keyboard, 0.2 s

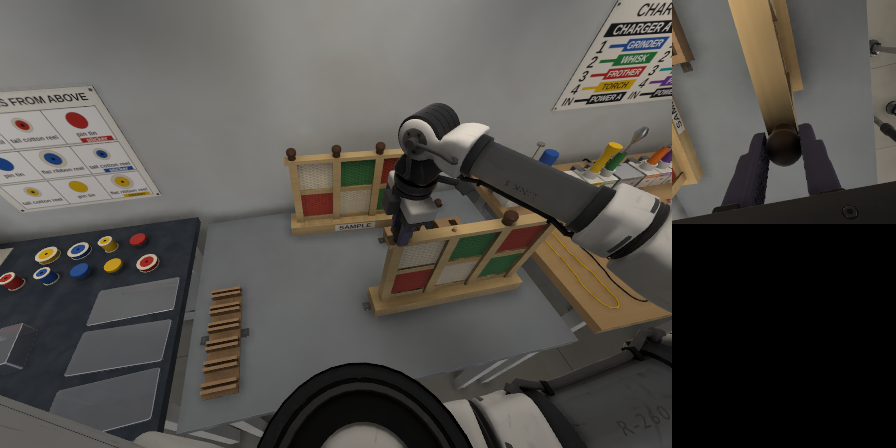R 129 422 354, -1 100 1, 19 1 -98, 26. Base. Head 14 48. Camera 1454, 0 74 67, 100 0 0

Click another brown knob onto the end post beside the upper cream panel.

> z15
